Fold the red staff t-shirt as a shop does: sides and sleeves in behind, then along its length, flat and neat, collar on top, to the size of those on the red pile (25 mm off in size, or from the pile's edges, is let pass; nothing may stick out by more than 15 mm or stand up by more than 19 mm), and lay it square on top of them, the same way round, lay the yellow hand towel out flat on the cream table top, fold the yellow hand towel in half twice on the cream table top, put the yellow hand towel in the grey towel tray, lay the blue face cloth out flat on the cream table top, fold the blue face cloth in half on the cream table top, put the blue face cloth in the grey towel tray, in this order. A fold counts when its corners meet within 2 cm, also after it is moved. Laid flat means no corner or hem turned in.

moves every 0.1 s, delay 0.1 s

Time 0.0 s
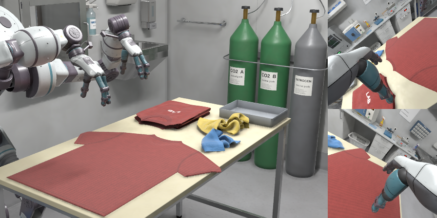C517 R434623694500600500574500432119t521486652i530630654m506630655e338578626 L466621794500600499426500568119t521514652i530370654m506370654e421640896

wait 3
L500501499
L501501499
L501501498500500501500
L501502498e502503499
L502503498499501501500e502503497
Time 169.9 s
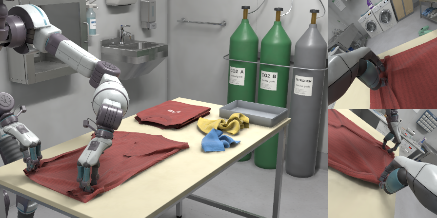C517 R376681660500600500582500442000t522554651i530572654m505568653e260590617 L439685627499600499535501594025t522465652i530420654m506420654e437618761

R496503501
R497502501
hold
R500501499
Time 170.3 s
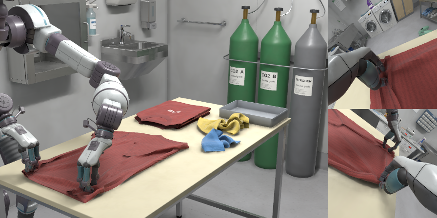C517 R374682661500600500581500442000t522554651i530572654m505568653e259591617 L439685627499600500535501594025t522465652i530420654m506420654e437618761

hold
hold
R500500500500501500500 L500500500
L500495500
L500491500
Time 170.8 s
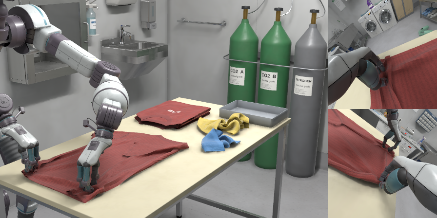C517 R374682661500600500581500441000t522554651i530572654m505568653e259591617 L439684627499600500535500593025t522466652i530419654m506420654e437618761

L500487500
L499486500500498500500
L497487500500495500500t500504501i500496500m500495500
L496490499500492500500
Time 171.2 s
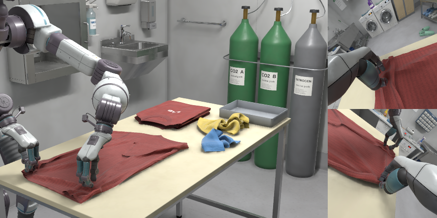C517 R374682661500600500581500441000t522554651i530572654m505568653e259591617 L439679627500600500533500594026t522466653i530419654m506419654e438616761

L496495499
L498499500500498500500
hold
hold
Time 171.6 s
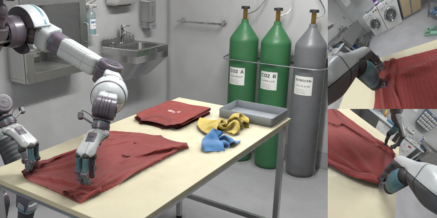C517 R374682661500600500581500441000t522554651i530572654m505568653e259591617 L438677627500600500527500596034t522469653i530415654m506415654e440615763

L498503494
L497506488
L496509485
L497511486
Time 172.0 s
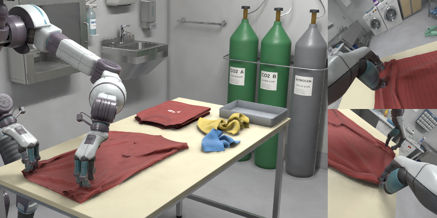C517 R374682661500600500581500441000t522554651i530572654m505568653e259591617 L437678623499600500527500596034t522469653i530415654m506415654e438615760

L495510493
L495508501
L494504505
L491502507
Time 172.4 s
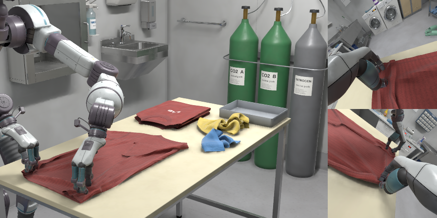C517 R374682661500600500581500441000t522554651i530572654m505568653e259591617 L435683621500600500527500596034t522469653i530415654m506415654e435617757

L488501508
L487502510
L485501511e507501512
L484501512e507500512
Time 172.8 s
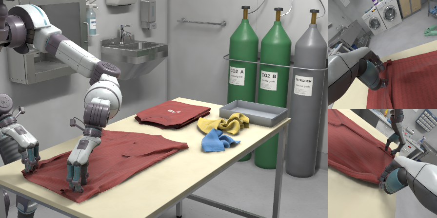C517 R374682661500600500581500441000t522554651i530572654m505568653e259591617 L430683625500600500527500596034t522469653i530415654m506415654e437619761

L485500512
L485499511
L489493514
L492486518
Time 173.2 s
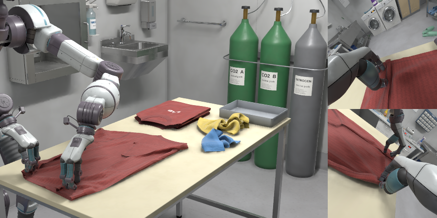C517 R374682661500600500581500441000t522554651i530572654m505568653e259591617 L423682631500600500527500596034t522469653i530415654m506415654e441619768

L496479523
L498478526
L500485517
L500495506
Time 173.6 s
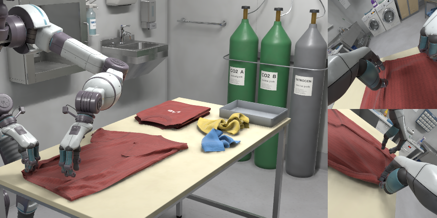C517 R374682661500600500581500441000t522554651i530572654m505568653e259591617 L421674640500600499527501596034t522469653i530415654m506415654e445617776

hold
hold
hold
L500499500
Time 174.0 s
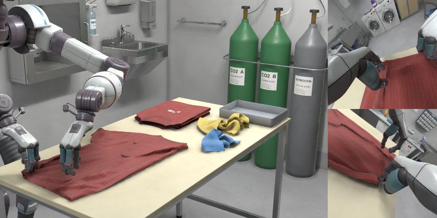C517 R374682660500600500581500441000t522554651i530572654m505568653e259591617 L421674640500600500527500596034t522469653i530415654m506415654e446616777

L500499500
L500499500
hold
hold
L500494513e507495512
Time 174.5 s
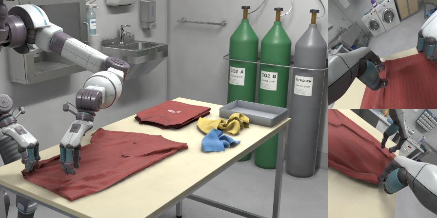C517 R374682661500600500581500441000t522554651i530572654m505568653e259591617 L421673640500600500527500596034t522469653i530415654m506415654e446616777

L499489528500501500500e513493525
L501486537e515493534
L501487541500502500500
L503486543501503500500
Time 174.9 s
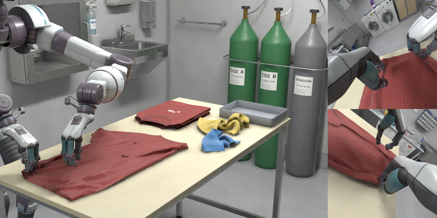C517 R374682661500600500581500441000t522554651i530572654m505568653e259591617 L421669652500600499528501596034t522469653i530415654m506415654e450614786

L503488545501503501500
L504489547501503501500
L505489549501504501500e509491546
L506489550501504501500e508489547
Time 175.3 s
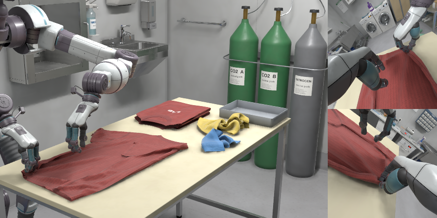C517 R374682660500600500581500441000t522554651i530572654m505568653e259591617 L423663672500600499533500595034t522469653i530415654m506415654e455612804

L506490550501504500500e505490547
L505493549501504500500e502492547
L505492548501504501500e500491547
L505494548501504501500e499491546
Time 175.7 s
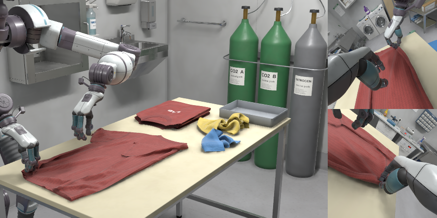C517 R374682661500600500581500441000t522554651i530572654m505568653e259591617 L425659696500600499539500592034t522469653i530415654m506415654e457607830

L504495546501503500500e497491545
L503497544501503500500e495492542
L503498541501503501500e494490540
L502501540501503501500
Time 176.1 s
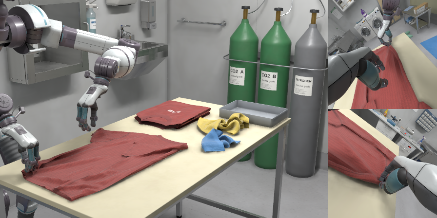C517 R374682661500600500581500441000t522554651i530572654m505568653e259591617 L426657713501600499543500591034t522469653i530415654m506415654e456604845

L501502539
L500504541501502501500
L500504542501503501500
L500505542
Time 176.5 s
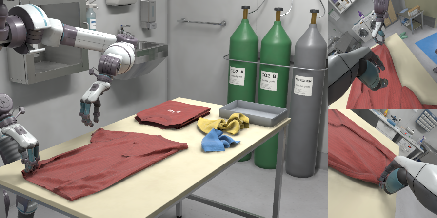C517 R374682661500600500581500441000t522554651i530572654m505568653e259591617 L426658730500600500546500589034t522469653i530415654m506415654e452601862

L500507541500502500500
L499508540500502500500
L499507538501502500500
L500507535501502501500
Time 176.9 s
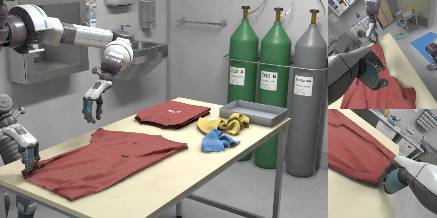C517 R374682661500600500581500441000t522554651i530572654m505568653e259591617 L426661748500600499548500588034t522469653i530415654m506415654e444596879

L500506531
L500506527501501500500
L500505522
L499504515500501500500
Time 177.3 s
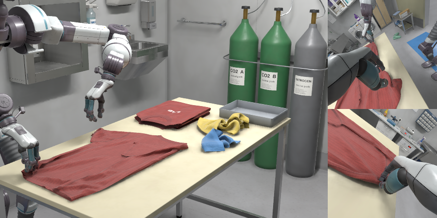C517 R374682661500600500581500441000t522554651i530572654m505568653e259591617 L426664761500600500550500587034t522469653i530415654m506415654e437592891

L499502509
L500501505
hold
hold
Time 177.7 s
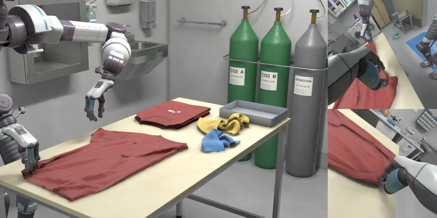C517 R374682661500600500581500441000t522554651i530572654m505568653e259591617 L426665765500600500551500586034t522469653i530415654m506415654e434589896

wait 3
L500501499
hold
L500501500
hold
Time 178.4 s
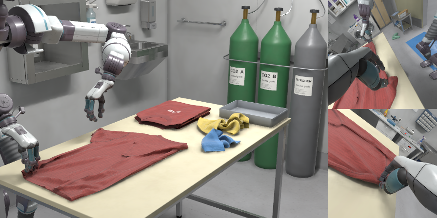C517 R374682661500600500581500441000t522554651i530572654m505568653e259591617 L426665765500600500551500586034t522469653i530415654m506415654e434590895

hold
L499503501500501500500t500501500i500499500m500499500
L497508502t500502500i500498500m500498500
L495513503501502500500e502499498
L494517504501503500500e502501497
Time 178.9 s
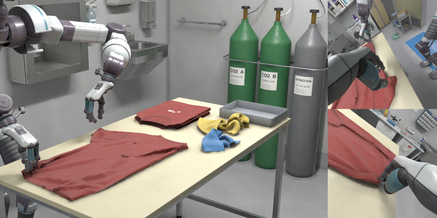C517 R374682661500600500581500441000t522554651i530572654m505568653e259591617 L425667765500600500552500586036t522470653i530414654m506413654e434590895

L494518505
L493518505500502500500
L495514504500502500500
L497510503
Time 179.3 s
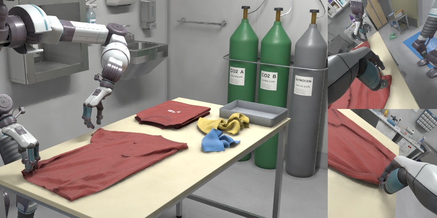C517 R374682661500600500581500441000t522554651i530572654m505568653e259591617 L422675767500600501555499584037t521471653i530413654m506413654e434591895

L499505501500501500500
hold
hold
hold
L500503500
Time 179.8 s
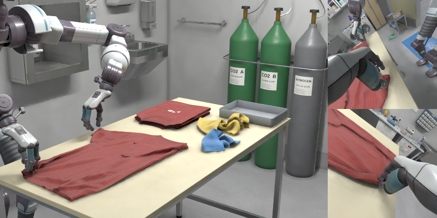C517 R374682661500600500581500441000t522554651i530572654m505568653e259591617 L422677768500600501556499583038t521471653i530413654m506413654e434592895

L500507500
L500512499
L500514499
L500513499
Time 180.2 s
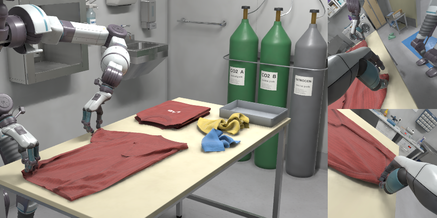C517 R374682661500600500581500441000t522554651i530572654m505568653e259591617 L422681767500600501556499583038t521471653i530413654m506413654e435593894

L500509499
L500505499
hold
hold
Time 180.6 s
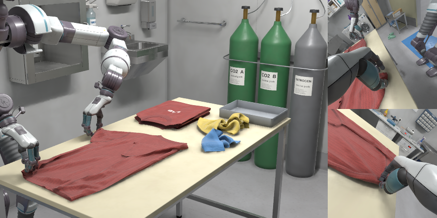C517 R374682661500600500581500441000t522554651i530572654m505568653e259591617 L422684767500600501556499583038t521471653i530413654m506413654e435595893

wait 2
L500501501
L500502500
L500502500
L500502500
L500502500
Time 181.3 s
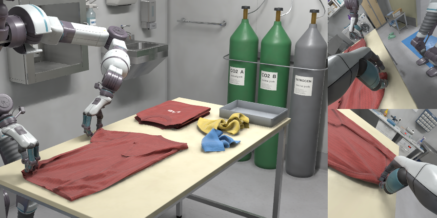C517 R374682661500600500581500441000t522554651i530572654m505568653e259591617 L422685767500600501556499583038t521471653i530413654m506413654e435595893

L500502500
L500502500
L500502500
L500502500
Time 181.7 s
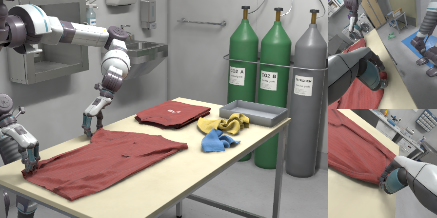C517 R374682661500600500581500441000t522554651i530572654m505568653e259591617 L422686767500600501556499583038t521471653i530413654m506413654e435596893

L500502500
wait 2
Lt500495500i500502500m500503500
Lt500494500i500504500m500505500
Lt500494500
Lt500494499i500504500m500505500
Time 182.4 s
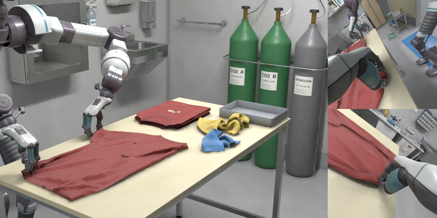C517 R374682661500600500581500441000t522554651i530572654m505568653e259591617 L422686767500600501556499583032t521469654i530416654m506416654e435596893

L499502500500500500500t500494499i500504500m500505500
Li500504500m500505500
Lt500497500i500504500m500505500
Lt500497500i500504500m500505500
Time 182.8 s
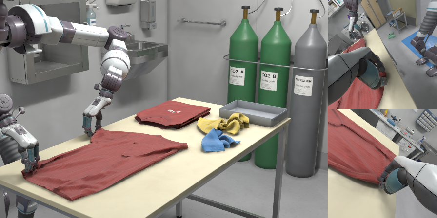C517 R374682661500600500581500441000t522554651i530572654m505568653e259591617 L422686767500600501556499583021t522463653i530420654m506422654e435596892

L501502501t500497500i500505500m500505500
Lt500497500i500505500m500505500
Lt500497500i500505500m500505500
Lt500496500i500506500m500505500
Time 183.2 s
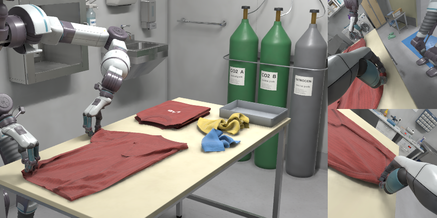C517 R374682661500600500581500441000t522554651i530572654m505568653e259591617 L422686767500600501556499583012t522459653i530425655m506429655e435596893

Li500506500m500505500
Lt499496500i500507499m500505500
Lt499496500i500507499m500505500
Lt500496500i500506500m500505500
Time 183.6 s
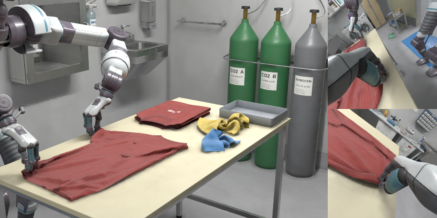C517 R374682661500600500581500441000t522554651i530572654m505568653e259591617 L422686767500600501556499583002t521456653i530431655m506435655e435596893

Lt500495500i500505500m500504500
Lt500494500i500506499
Lt500495499m500503499
L501502501t501488496i499508497m500506497
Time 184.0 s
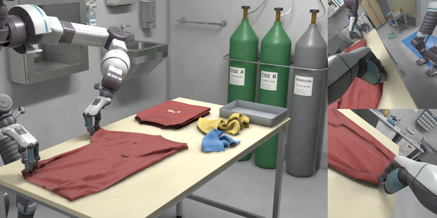C517 R374682661500600500581500441000t522554651i530572654m505568653e259591617 L422685767501600501556499583000t522455654i530436655m506437656e435596893

Lt502478491i499515494m501509495
Lt503470488i499520492m501511494
hold
hold
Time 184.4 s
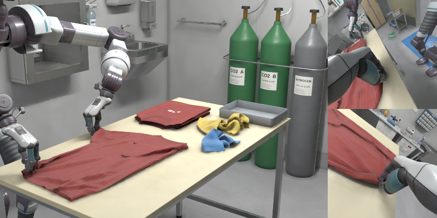C517 R374682661500600500581500441000t522554651i530572654m505568653e259591617 L422686767500600501556499583000t520454654i526437655m505438655e435596893

L500502500
Lt505470488i503519492
hold
hold
Li495511494
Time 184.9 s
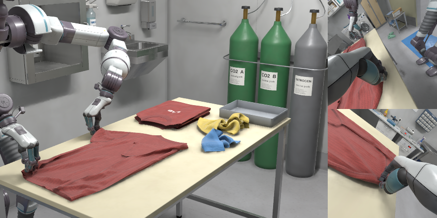C517 R374682661500600500581500441000t522554651i530572654m505568653e259591617 L422686767501600501556499583000t522451653i533443653m505438655e435596893

Li494510495
Li496513494
L500502500i499516493
hold
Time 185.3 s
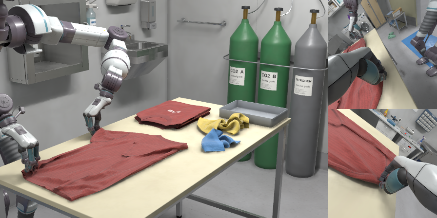C517 R374682661500600500581500441000t522554651i530572654m505568653e259591617 L422686767501600501556499583000t521451653i532441654m505438655e435596893

Li494511495
hold
Li494511494
hold
Li496513493
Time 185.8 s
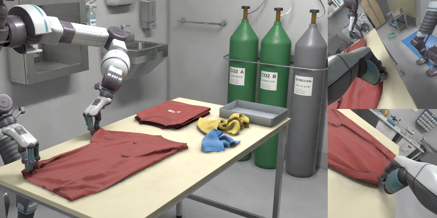C517 R374682661500600500581500441000t522554651i530572654m505568653e259591617 L422686767501600501556499583000t521451653i531441654m505438655e435596893

Li499516493
hold
hold
hold
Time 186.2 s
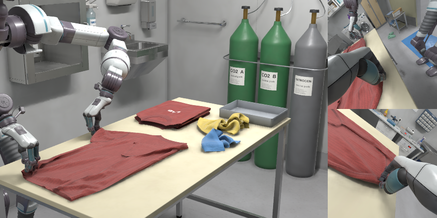C517 R374682661500600500581500441000t522554651i530572654m505568653e259591617 L422686767501600501556499583000t520451653i526439654m505438655e435596893

L500500501
L499497504
L499492506
L498487508
L498484510
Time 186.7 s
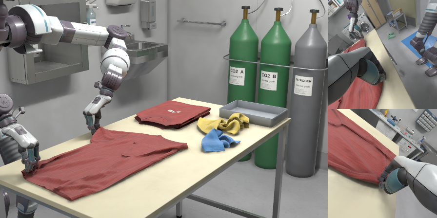C517 R374682661500600500581500441000t522554651i530572654m505568653e259591617 L421683769500600501556499583000t520451653i526439654m505438655e434595894

L498484511
L498485510
L498486509
L499490507500499500500
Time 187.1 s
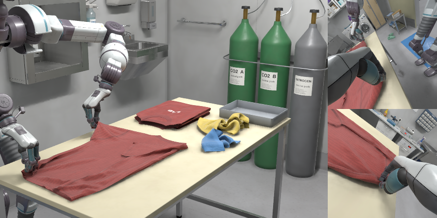C517 R374682661500600500581500441000t522554651i530572654m505568653e259591617 L420676774501600501556499583000t520451653i526439654m505438655e430588900

L499493505
hold
hold
hold
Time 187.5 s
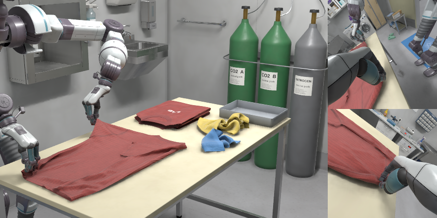C517 R374682661500600500581500441000t522554651i530572654m505568653e259591617 L420674775501600501555499584000t520451653i526439654m505438655e429587902

hold
hold
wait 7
R501497499 L502493499500501501500
R501494499 L505485498
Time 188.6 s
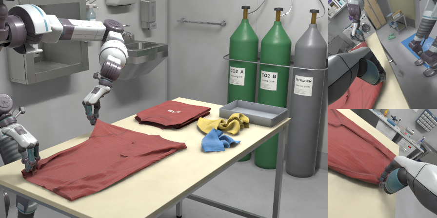C517 R374682661500600500581500441000t522554651i530572654m505568653e259591617 L420674775501600501555499584000t520451653i526439654m505438655e429587902

R502493499 L507481497501500501500
R501494499 L507481496
R502494498 L508479494501500502500
R502494498 L510477492501500502500
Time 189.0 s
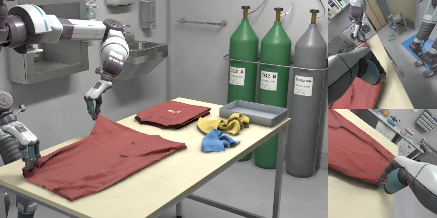C517 R375679660500600500581500441000t522554651i530572654m505568653e259590617 L423667774499600502555499583000t520451653i526439654m505438655e430586901

R503494498 L513476490502500502500
R504494497 L515476490
R505493496 L518476488501500501500
R505492496 L519477486502500502500e513500485
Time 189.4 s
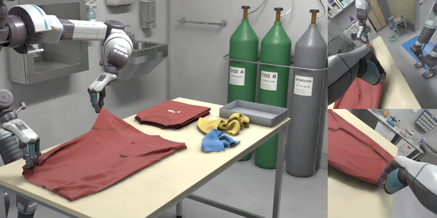C517 R376677659500600500581500441000t522554651i530572654m505568653e259589617 L428656770497600503556499583000t520451653i526439654m505438655e433586898

R506493496 L521477485502500502500
R507494495 L523479483502500502500
R507495495 L525482482502500502500
R507495495 L526483481501500502500
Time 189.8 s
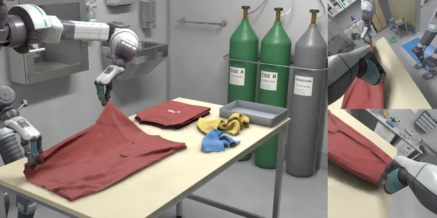C517 R379674657500600500581500441000t522554651i530572654m505568653e260588617 L437646764493600506556499583000t520451653i526439654m505438655e439587890

R507495494 L527486481501500502500
R508495494 L527489481502500501500
R508496494 L527491481502500501500e515502474
R508497494e505496498 L526494481e514501475
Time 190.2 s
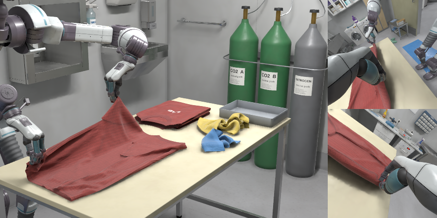C517 R382671655500600500581500441000t522554651i530572654m505568653e262587616 L448640756490599508556499583000t520451653i526439654m505438655e445590879

R507498494 L526496481501500501500e512503475
R507498494 L525498482501500502500e511504475
R507499495 L523500484501500501500
R507500495 L521502485502500501500
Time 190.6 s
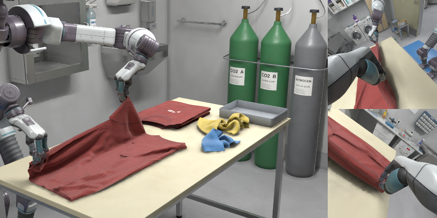C517 R385670652500600500581500441000t522554651i530572654m505568653e264585616 L459637748487599510556499583000t520451653i526439654m505438655e451591868

R506499495 L519501486
R505500496 L517501488501499500500
R504500497 L514502490501499500500
R503500498 L511502492
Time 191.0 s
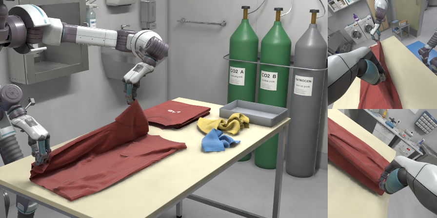C517 R388670650500600500581500441000t522554651i530572654m505568653e266586615 L468638742485598512556499583000t520451653i526439654m505438655e454593859

R502500499 L506501495500500500500
hold
R500500500 L500500500
hold
